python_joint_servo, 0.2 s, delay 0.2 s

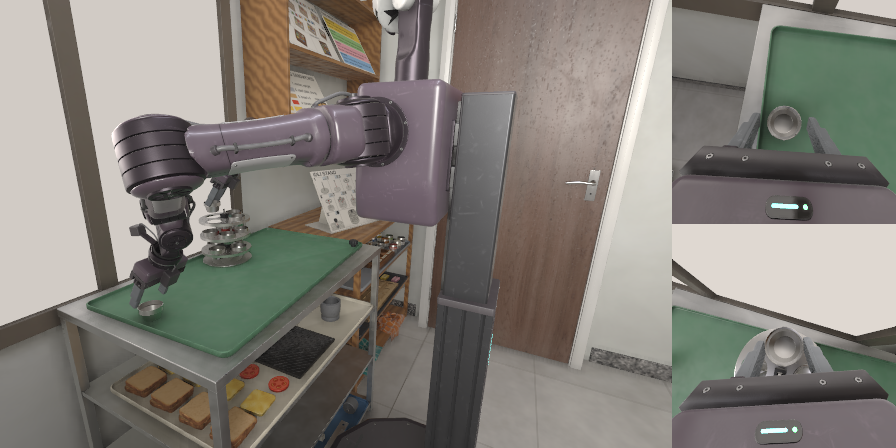R joints 96 13 -104 49 -53 3 -72, 757 -74 214, 49 20 -85, 38 -92 0, 54. L joints 81 62 -105 99 -40 -27 -58, 579 309 68, 53 3 -85, 7 -100 0, 68. Torso joints 756. Base. Camera -169 769 464, 45 -85 -27, -88 -47 1
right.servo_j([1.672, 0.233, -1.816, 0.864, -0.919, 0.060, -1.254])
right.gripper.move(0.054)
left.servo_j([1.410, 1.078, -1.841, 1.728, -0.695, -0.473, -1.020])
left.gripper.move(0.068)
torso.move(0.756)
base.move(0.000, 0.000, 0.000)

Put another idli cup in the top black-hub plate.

right.servo_j([1.627, 0.226, -1.827, 0.846, -0.877, 0.047, -1.264])
right.gripper.move(0.049)
left.servo_j([1.407, 1.059, -1.868, 1.710, -0.665, -0.474, -1.019])
torso.move(0.755)
